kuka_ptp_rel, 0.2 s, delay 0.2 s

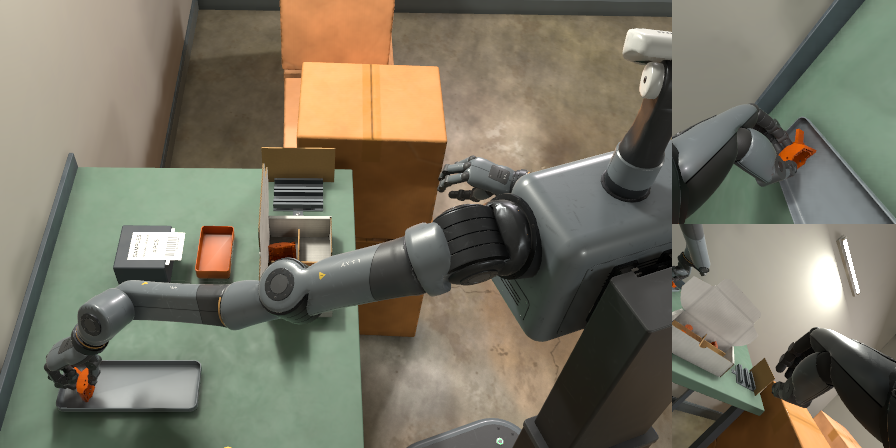R joints -7 36 -51 126 -19 -17 27, 420 36 205, 53 43 -73, 42 62 66, 14, tips 17 31 124, 25 62 124, 6 62 124, -13 40 67. L joints 18 57 -5 22 40 -42 28, 326 844 45, -21 -3 -98, -38 -92 10, 19, tips 17 -28 123, 25 -63 125, 6 -63 125, -13 -40 64. Torso joints 811. Base. Camera -468 654 1332, 60 -24 -77, -35 -94 3

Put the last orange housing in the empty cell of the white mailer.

R: PTP_REL {A1 0.35, A2 -0.01, A3 0.03, A4 -0.29, A5 0.28, A6 0.00, A7 0.10}
R: GRIP(14.4)
L: PTP_REL {A1 -3.37, A2 1.45, A3 2.61, A4 5.93, A5 -0.14, A6 -3.75, A7 1.22}
L: GRIP(4.1)
L: SET_ring({ring_x 0.0, ring_y 0.2, ring_z -2.7})
